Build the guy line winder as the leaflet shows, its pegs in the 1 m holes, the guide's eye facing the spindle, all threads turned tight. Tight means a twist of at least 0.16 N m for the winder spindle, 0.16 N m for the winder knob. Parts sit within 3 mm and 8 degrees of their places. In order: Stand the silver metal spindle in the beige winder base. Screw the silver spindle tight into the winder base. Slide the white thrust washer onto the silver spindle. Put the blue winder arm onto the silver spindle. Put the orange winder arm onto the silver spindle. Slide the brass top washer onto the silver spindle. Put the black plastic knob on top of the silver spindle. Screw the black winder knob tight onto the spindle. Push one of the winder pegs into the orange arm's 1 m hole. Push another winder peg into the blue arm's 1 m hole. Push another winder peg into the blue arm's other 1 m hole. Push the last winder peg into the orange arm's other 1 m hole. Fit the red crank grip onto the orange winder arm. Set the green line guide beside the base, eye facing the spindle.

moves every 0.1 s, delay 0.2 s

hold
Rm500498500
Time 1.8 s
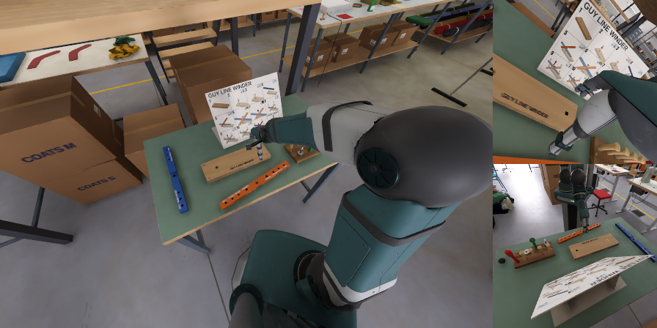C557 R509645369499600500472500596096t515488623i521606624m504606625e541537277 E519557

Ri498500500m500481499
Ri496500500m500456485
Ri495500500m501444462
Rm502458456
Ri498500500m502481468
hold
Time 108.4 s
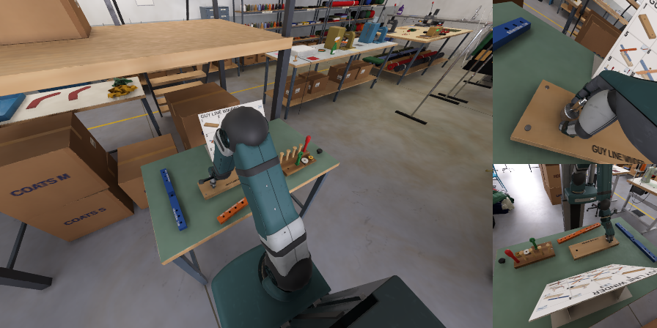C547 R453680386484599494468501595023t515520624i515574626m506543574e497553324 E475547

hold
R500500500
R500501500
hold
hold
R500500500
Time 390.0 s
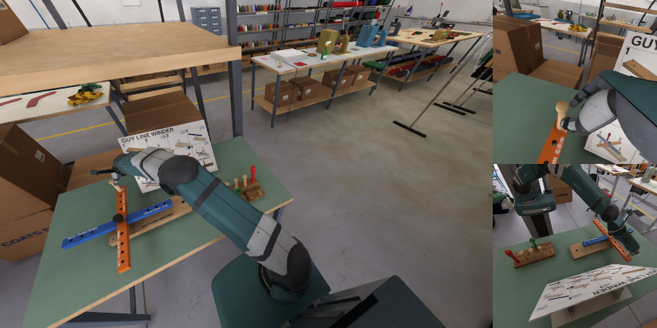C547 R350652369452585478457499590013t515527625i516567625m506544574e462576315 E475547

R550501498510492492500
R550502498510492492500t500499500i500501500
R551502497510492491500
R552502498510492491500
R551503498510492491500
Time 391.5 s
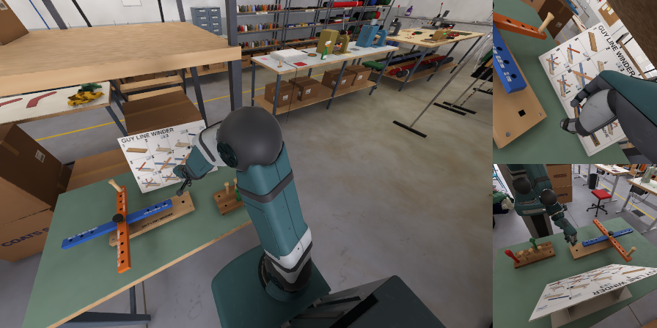C547 R434655367498598519420487559016t515525625i515568625m506544574e502541302 E475547

R552503499507495489500
R552503500507496489500
R551503500506497489500t500499500
R545506502505498491500
R537510504504499493500
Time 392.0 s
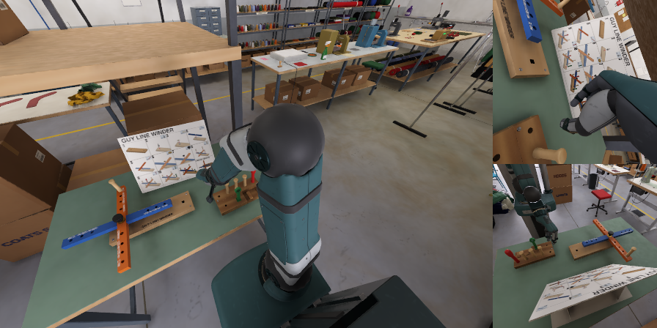C547 R461656367514594532414496551016t515525625i515569625m506544574e513537295 E475547

R524513506502500495500
R511512506500501498500
R504508504
R502503502
hold
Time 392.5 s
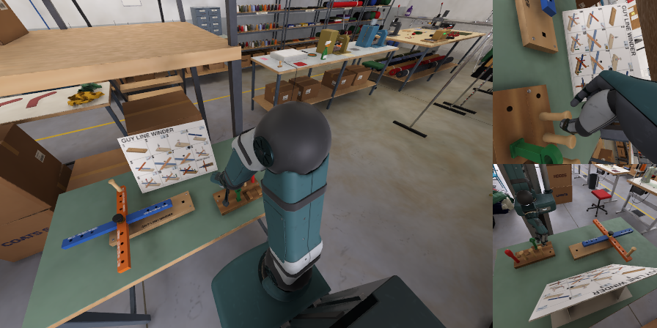C547 R472661369520591535414500551017t515524624i515569625m506544574e513538298 E475547

R501499501500500500500
R500500501
R499505504
R498511507
R500514508500501500500
R502515507
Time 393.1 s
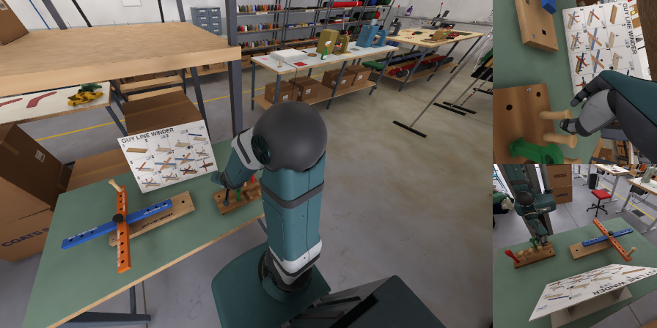C547 R472663370521591535414500551017t515524624i515569625m506544574e511539301 E475547

R503513505500501500500
R503511504500501500500
R502507503
hold
hold
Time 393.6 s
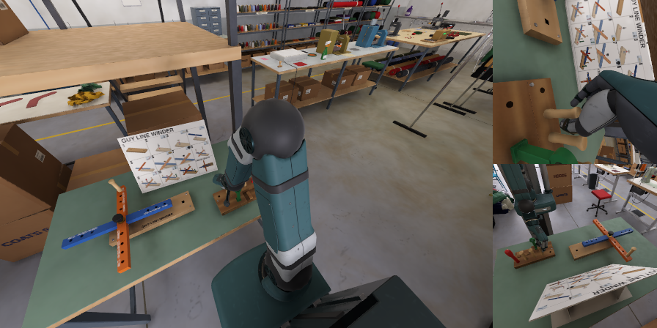C547 R473670373522591535415500552017t515524624i515569625m506544574e508542308 E475547

Rt500506500i500495500
hold
Ri500495500
Rt500505500i500495500
Rt500504500i500495500
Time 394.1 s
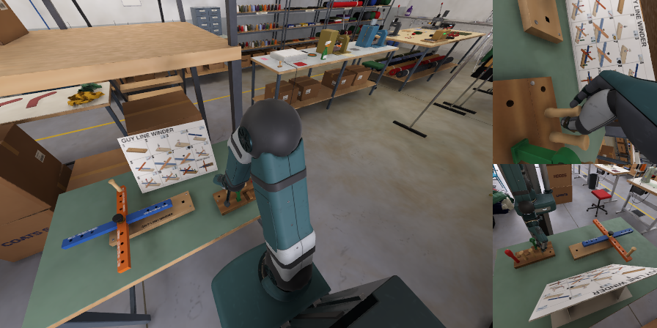C547 R473670373522591535415500552009t515530625i515564625m506544574e508542308 E475547

Rt500505500i500495500
Rt500501500i500498500
Rt501505498i501495498
Rt501510496i502490496m500500497
Rt501514495i502487495
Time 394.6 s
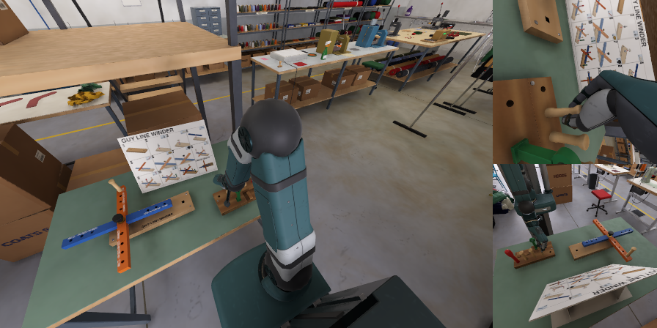C547 R473670373522591535415500552005t515532625i515560626m506544574e508542308 E475547

Rt501513496i502488496m500500497
Rm500500497
Rm500500497
Rm500500497
hold
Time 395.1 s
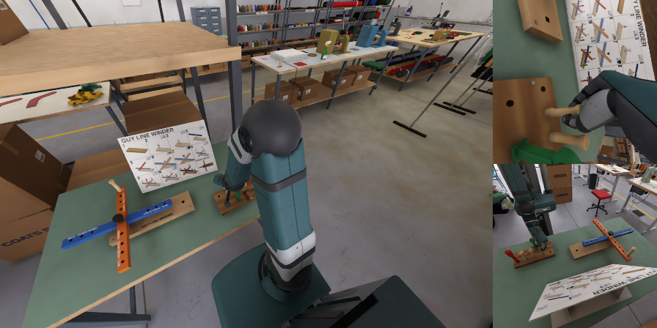C547 R473670373522591535415500552003t515533624i516559625m506544569e508542308 E475547

R500498500m500500497
R500492500
R500485500
R498478499m500500497
R494473497500499500500
R483471492500495500500
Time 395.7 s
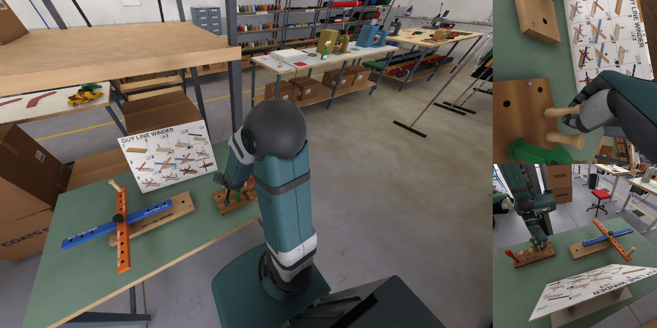C547 R473666373522591535415500552003t515533624i516559625m506544566e511539303 E475547

R470472486500491500500
R461473483500489500500
R458475481499489500500
R456477480499488500500
R455481479500488500500
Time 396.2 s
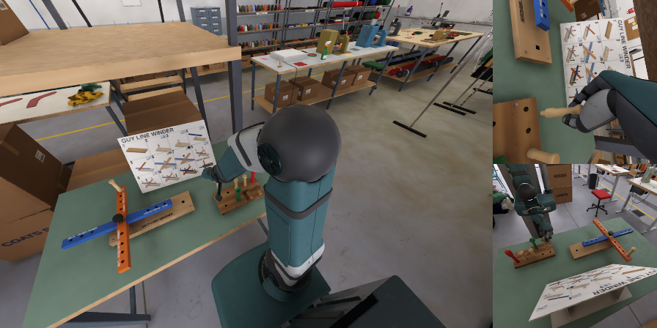C547 R459650367517591538408500540003t515533624i516559625m506545563e515536291 E475547

R453484478500488501500
R451487477500488501500
R450491477499489501500
R450493476499489500500
R450496476500489500500
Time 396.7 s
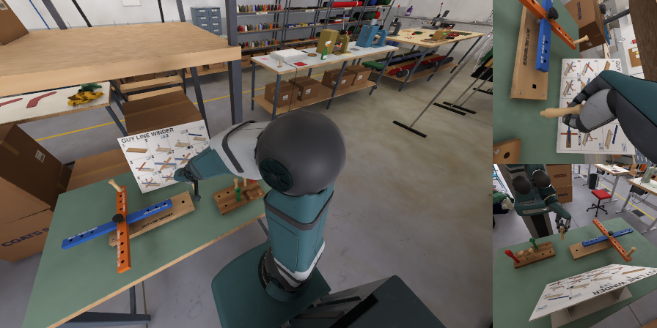C547 R435641357508591540402500519003t515533624i516559625m506545563e511536289 E475547

R451497476500490501500
R450498476500490501500
R450499476500491501500
R450501476500491501500
R450501476500491501500t502512496m500501499
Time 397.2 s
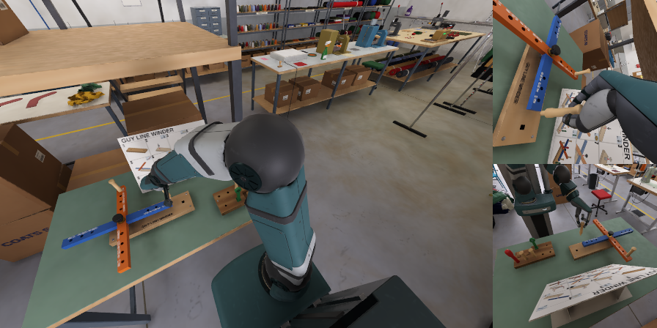C547 R409639345501591541400501500003t515533624i516559625m506545563e500540292 E475547

R451501476500492500500
R451501476500493500500
R451502476500493501500
R451503476500493501500
R451504476500494501500
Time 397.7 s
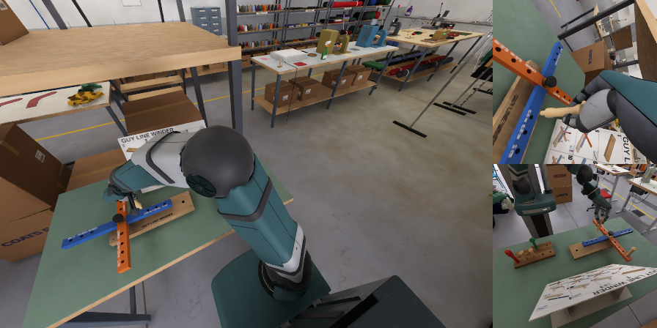C547 R383639333495591540401501486004t515534624i516560625m506546563e484546293 E475547

R451504477500494501500
R452505477500494501500
R452506477500494501500
R451506478500495501500
R451507478500495501500
